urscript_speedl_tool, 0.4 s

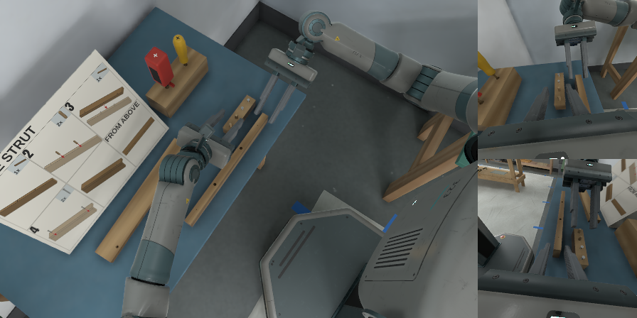R 70 959 437, -45 60 -66, -83 0 56, 36. L -26 928 409, 40 56 72, 87 1 -49, 44. Base. Camera 1002, 0 95 31, 100 0 0

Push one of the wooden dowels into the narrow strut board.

speedl(in_tool([-0.022, -0.002, 0.035, 0.00, 0.00, 0.00]), a=5) # right
rq_move(183) # right
speedl(in_tool([-0.029, 0.001, 0.015, 0.00, 0.00, 0.00]), a=5) # left
rq_move(167) # left
set_base([0.000, 0.000, 0.000])
